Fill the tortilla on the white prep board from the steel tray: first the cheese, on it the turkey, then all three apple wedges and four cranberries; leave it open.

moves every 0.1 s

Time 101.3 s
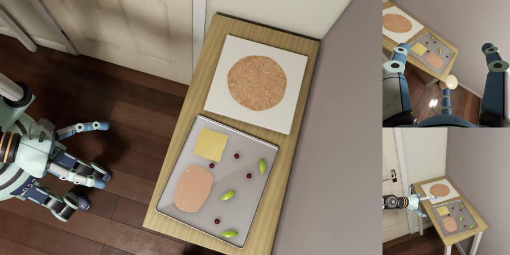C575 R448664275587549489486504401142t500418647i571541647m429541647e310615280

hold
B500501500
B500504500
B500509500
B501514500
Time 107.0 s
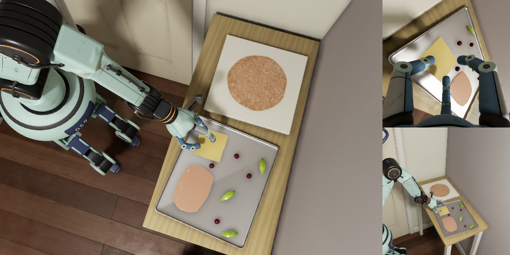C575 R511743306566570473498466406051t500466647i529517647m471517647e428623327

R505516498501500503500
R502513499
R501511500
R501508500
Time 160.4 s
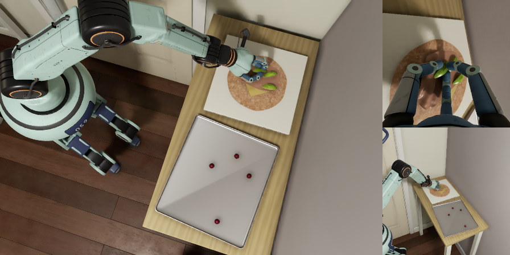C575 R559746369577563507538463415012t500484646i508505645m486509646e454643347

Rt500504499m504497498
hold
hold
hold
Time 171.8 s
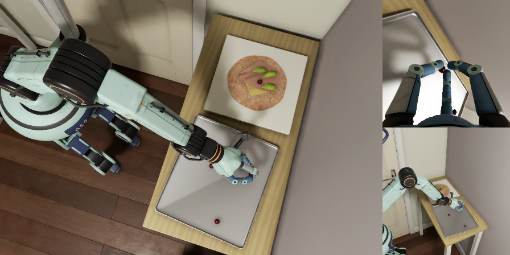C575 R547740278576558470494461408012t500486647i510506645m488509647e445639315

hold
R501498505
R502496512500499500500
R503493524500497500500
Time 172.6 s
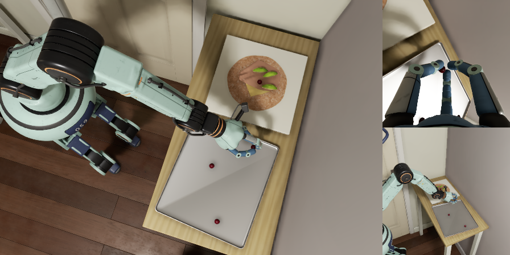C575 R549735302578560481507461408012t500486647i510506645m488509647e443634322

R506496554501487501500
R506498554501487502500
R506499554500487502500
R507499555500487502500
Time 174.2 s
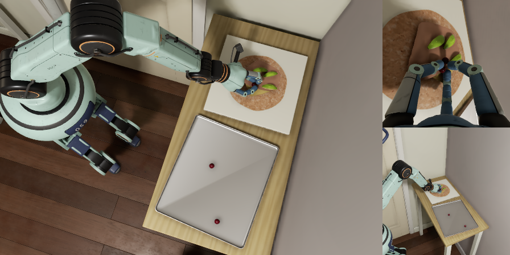C575 R553747356577563507538463415011t500486647i510506645m488509647e451640340

R500501500
hold
R501500500t500502499i501500500m502496498
R502498500t500496499i506503501m497499499
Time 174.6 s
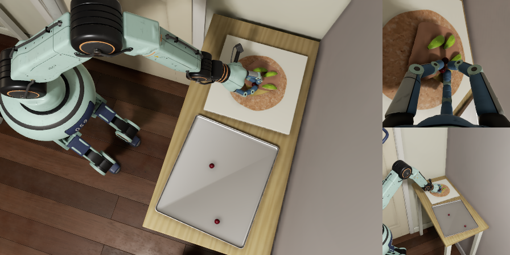C575 R554747356577563507538463415012t500486647i510506645m488509647e451640341

R502495500t500491500i510506502m492502500
R502491500t500490500i511506502m491503500
R500485497t500492500
R497478493t500496500
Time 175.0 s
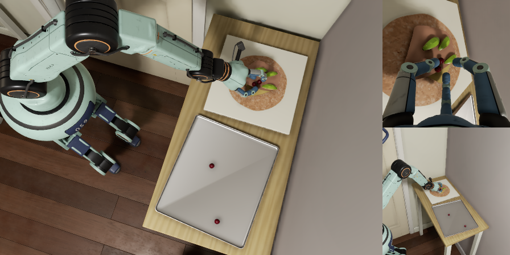C575 R554742355577563507538463415032t500475646i521512647m479512647e450638340

R490478483500502500500t500499500
R482482470500505500500
R477489461500508500500
R475494456500510500500
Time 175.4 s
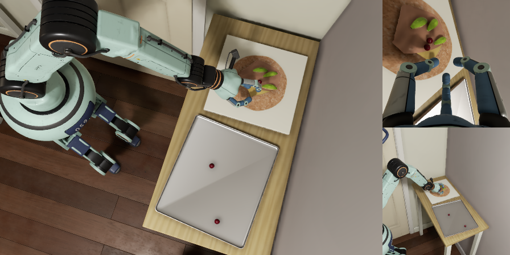C575 R546735341578563500531463412034t500475646i522512647m478512647e442631336

R474498453500512499500
R473500453500513499500
R473501454499513500500
R472502453499513500500
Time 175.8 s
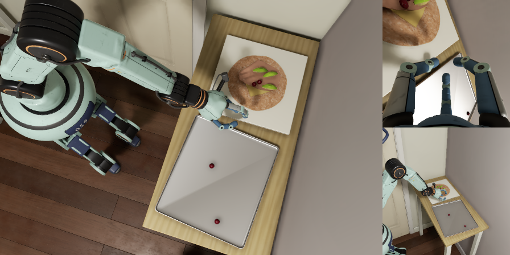C575 R535735320577562486513462408034t500475646i522512647m478512647e435627330

R473504453499513499500
R474506453499513499500
R474511455500511500500
R476514459500509500500
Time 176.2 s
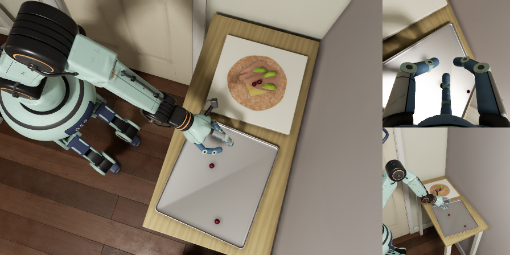C575 R524738299574561473498462407034t500475646i522512647m478512647e432626325

R480515465500506500500
R484516472499503500500
R489513481
R494509490500501500500
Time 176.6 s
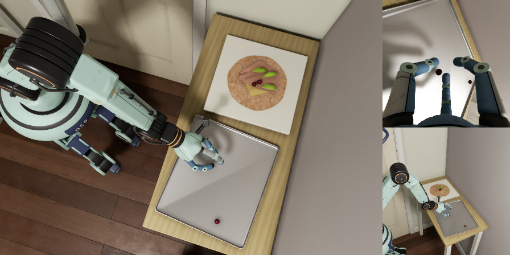C575 R518744288573561470494462408034t500475646i522512647m478512647e434629319

R497505495
hold
hold
R500501500t500501500i498499500m501499500
R500507496t500505500i495497500m505497500
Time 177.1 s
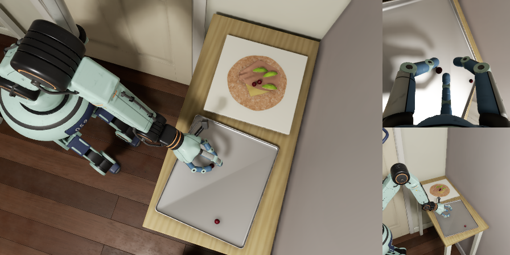C575 R517745287573561469493462408034t500475646i522512647m478512647e435629318

R500513493i495497500
R500512495t500505500i495497500m505497500
R499507498t500505500i494497500m505497500
R499504500t500505500i494497500m505497500
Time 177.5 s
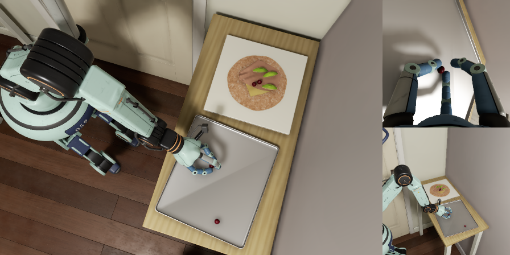C575 R517750285573561469493462408021t500481647i516509647m484509647e438632316

R499502501t500505500i494497500m505497500
Rt500501500i497498499m501499499
Rt500502499i496498498m504497498
R500497500m504496497
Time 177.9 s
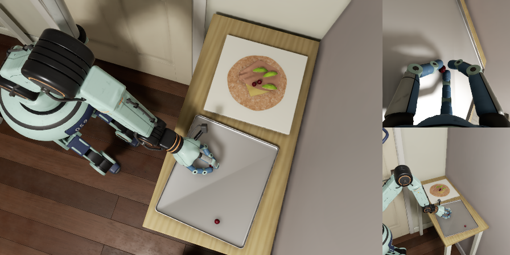C575 R517750286573561469493462408013t500484647i510506646m487509647e438633315

R500493500t500504499i497498499m505496498
R500487500i498499499
R500483500
R500482500
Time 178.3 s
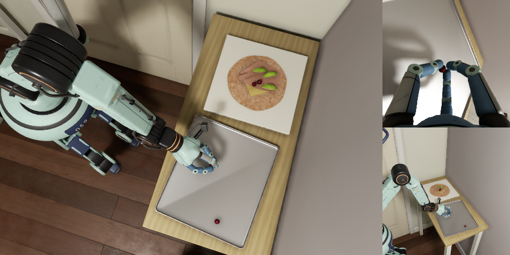C575 R517745285573561469493462408010t500484647i508504645m488509647e434629317

R500483500m502495498
R500489500
hold
hold
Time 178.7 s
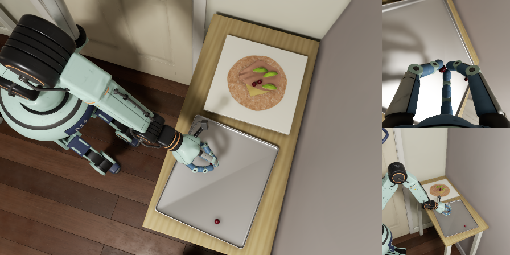C575 R517740286573561469493462408010t500484647i507504645m488508647e431627318

hold
R502498504
R505496510500499500500
R509494521500498500500
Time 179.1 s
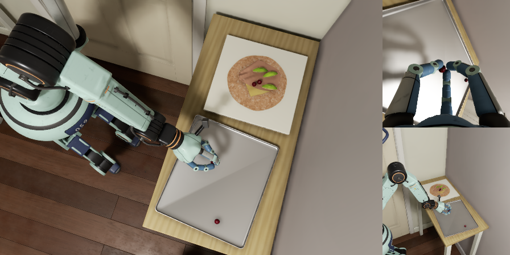C575 R518740288573561470494462408010t500484647i507504645m488508647e431626319

R513492530500496501500
R518491538500493501500
R521491544500491500500
R522493547501490500500
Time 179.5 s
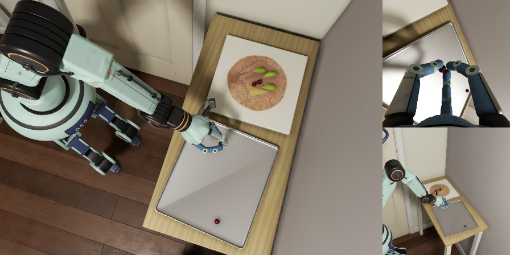C575 R525736304575561476502462408010t500484647i507504645m488508647e431625325

R522495548501489501500
R522497548500488501500
R522498548500487501500
R522499548501487500500
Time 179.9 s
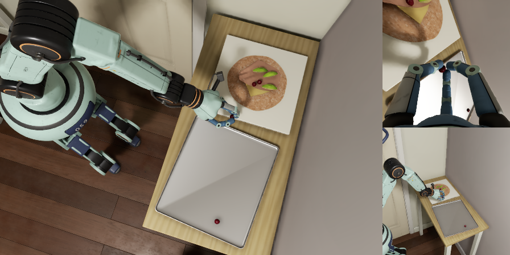C575 R534734325577563490519462409010t500484647i507504645m488508647e434626331

R522500548501488500500
R522500548500489501500
R521502547500490501500
R521504546501492500500
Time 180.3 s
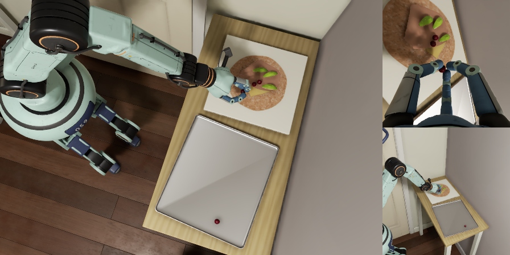C575 R543735347577564502534462414010t500484647i507504645m488508647e439629337

R519508542501494500500
R515514534500496500500
R512519526
R507520516
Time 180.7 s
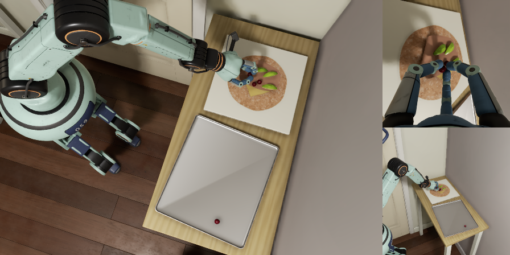C575 R549740362577564507539463416010t500484647i507504645m488508647e447635343

R503518508
R501514503
R500509501
R500504500m504496498
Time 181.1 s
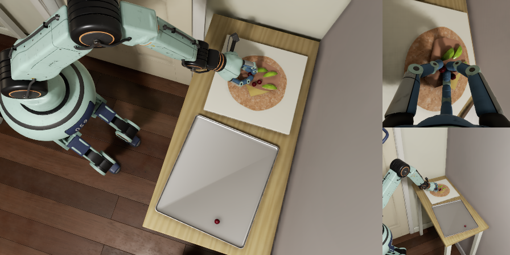C575 R550747365577564507539463416010t500484647i507504645m488508647e450639345

hold
hold
R501499500
R502497500t500501499i502501501m502497499
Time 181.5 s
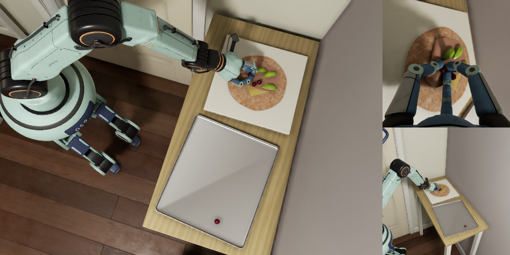C575 R550746365577564507539463416010t500485647i507504645m488509647e450639345

R502493500t500495499i508505501m496500499
R502489499t500491500i513508502m491503500
R500483494t500491500i512507501m490504500
R497480486500501500500
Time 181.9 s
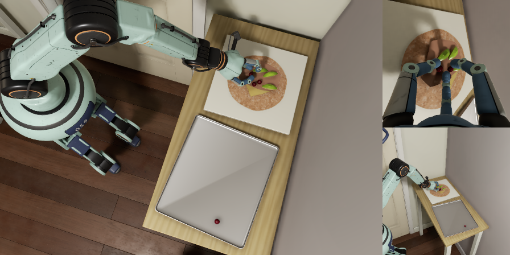C575 R551742364577564507539463416027t500477647i518510646m482511646e448637344

R492481473500503500500t500498500
R489486460500505500500
R487491453500506499500
R486495450500508499500
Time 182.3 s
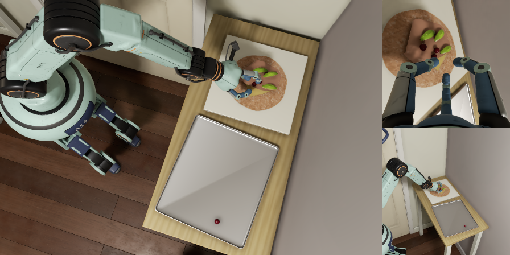C575 R547735348578563503533463413034t500475647i521512646m478513647e442631338

R486497449500510499500
R487498449500511500500
R486499449499511500500
R486501449499512499500
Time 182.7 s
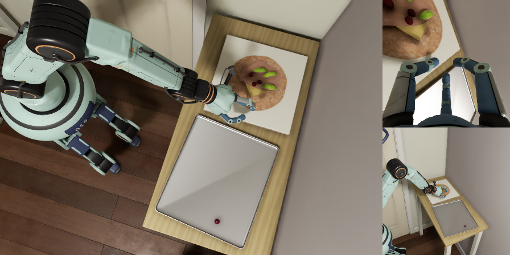C575 R541734325578562491519463409034t500475647i521512646m478513647e438628331

R486501449499512499500
R486500449500512499500
R486500449500513499500
R486501448499513499500
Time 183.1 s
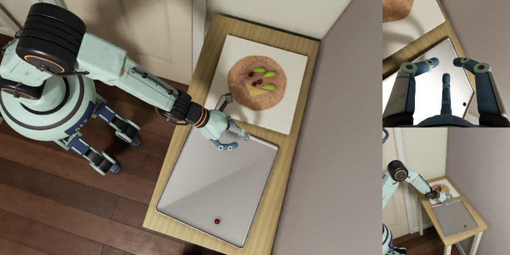C575 R536734302576561477502462407034t500475647i521512646m478513647e436628325

R487503450499512499500
R487504450499512499500
R486504449499512499500
R486505449499511499500
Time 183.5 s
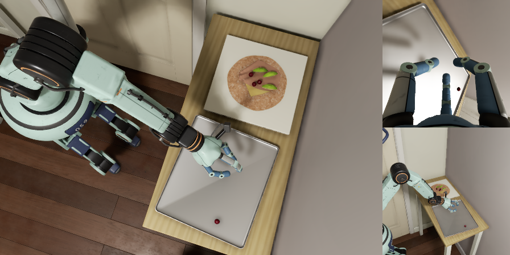C575 R530736280571559463485462409034t500475647i521512646m478513647e435630318

R486507450499509500500
R487509450499508500500
R487511453500507500500
R488513457500505499500
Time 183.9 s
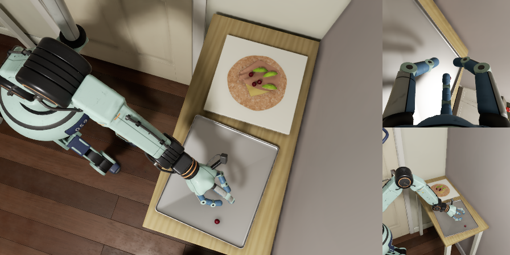C575 R525740258567559455474461411034t500475647i521512646m478513647e437634310

R490512465499503499500
R492511473
R495508482
R497505490
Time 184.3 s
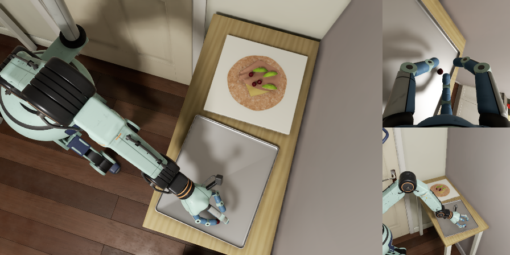C575 R522744245566558453472461412034t500475647i521512646m478513647e438638303

R499503496
R500501499
hold
hold
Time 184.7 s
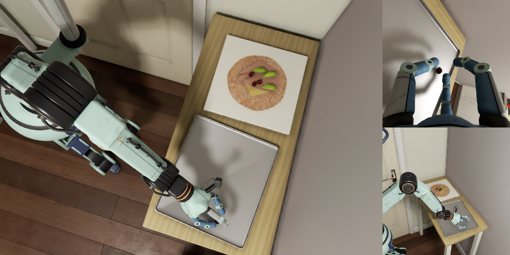C575 R521745244566558452471461413034t500475647i521512646m478513647e438639303

R499507495t500506500i496498500m505497500
R498513491
R498512493t500506500i496498500
R498508498t500506500i496497500m505497500
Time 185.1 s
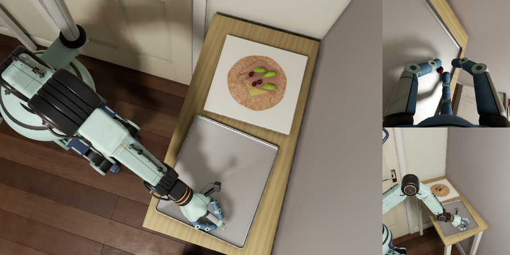C575 R521749241566558452471461413024t500481647i518510647m482510647e439642300

R499504501t500505500i496497500m505497500
R499503501t500505500i496497500m505497500
Rt500506500i496498500m505497500
R499500500t500501500i496498500m501499500
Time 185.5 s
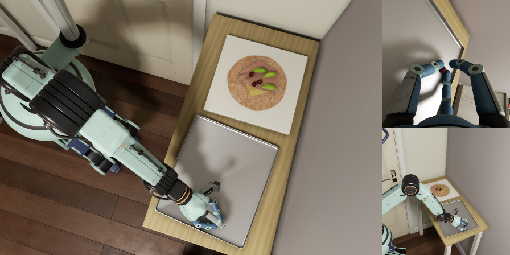C575 R520750242566558452471461413014t500487647i513507647m487509648e440642300

R500497500i495498500m500499499
R500493500t500504498i498499498m504496497
R500487500t500506498i498499498m506496497
R500483500
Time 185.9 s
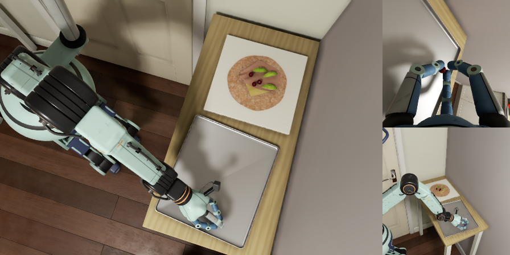C575 R520746242566558452471461413010t500487647i510506645m488509647e438640301

R500481500
R500482500m504495498
R500490500
R501496500
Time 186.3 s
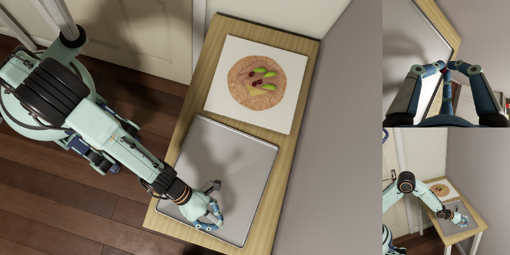C575 R520740242566558452471461413010t500488647i509506645m488510647e435636303

hold
R500500500
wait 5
R501499504
R502498511m503494498
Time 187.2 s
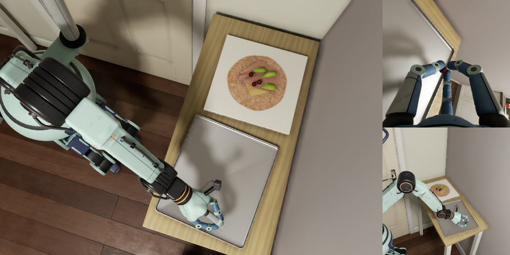C575 R520740242566558452472461413010t500488647i509506645m488510647e435636303

R505495522501498501500
R508494533501496501500
R510492542500494500500
R511493548500492500500
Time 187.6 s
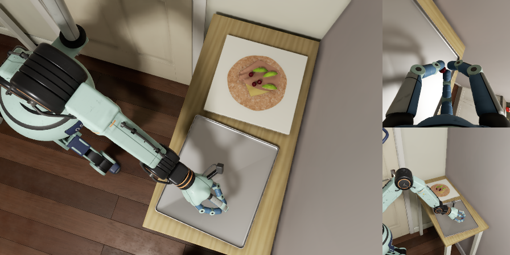C575 R523738256568559456476461411010t500488647i509506645m487509647e435632309

R512493550501490501500
R513495551501489501500
R513496551501488501500
R513497552501487501500
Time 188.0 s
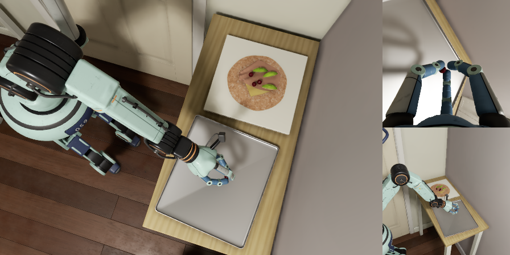C575 R528735278573560468491461408010t500488647i509506645m487509647e433629317

R512497551501487501500
R512498550501487501500
R512499552501487501500
R513499552500487501500
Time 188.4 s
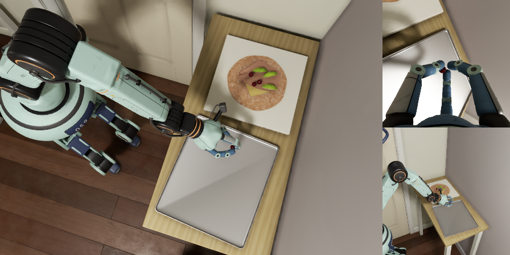C575 R533735301577562482509462408010t500488647i509506645m487509647e434627323

R513499551500487501500
R512500550501488501500
R512501551501488501500
R513501552501489501500
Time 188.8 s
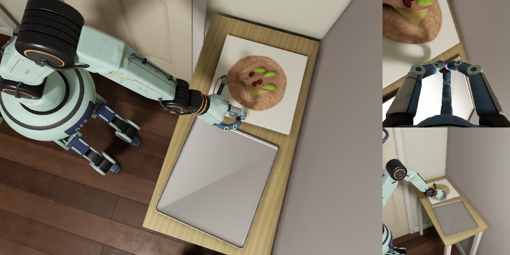C575 R538734324578563496526462411010t500488647i509506645m487509647e436627329

R513501551500490501500
R512503551500492501500
R512505549500494500500
R511509545501496500500
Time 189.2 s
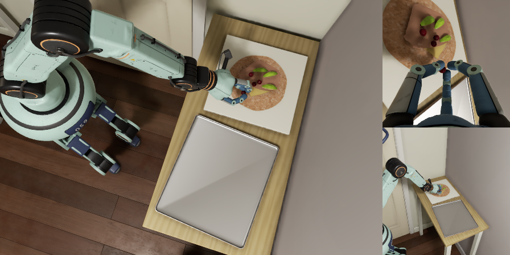C575 R543736346577564505537463415010t500488647i509506645m487509647e440629336

R509513537
R507517529
R504519519
R502518511
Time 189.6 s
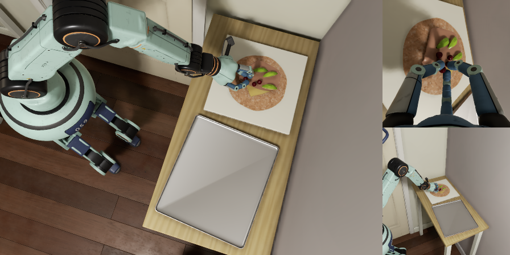C575 R546743359577564507538463415010t500488647i509506645m487509647e446634342

R501514505
R500509501
Rm505495497
hold
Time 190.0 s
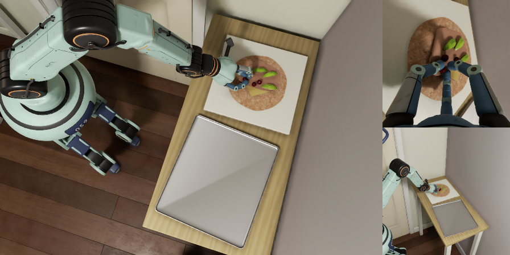C575 R546747361577564507538463415010t500488647i509506645m488509647e449637343

hold
hold
R501499500m504495498
R502497500t500498499i504502501m499498499
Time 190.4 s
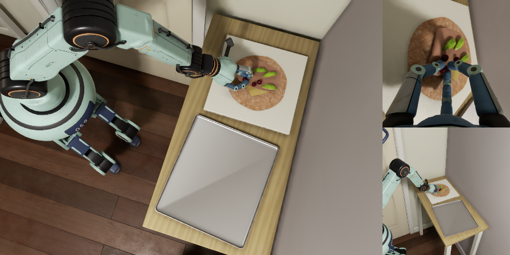C575 R546747361577564507538464415010t500488647i509506645m488509647e448637343

R503493500t500485500i515509502m488505500
R502489500t500480500i524514502m479510500
R498482500t500475500i522513501m479511500
R493475500
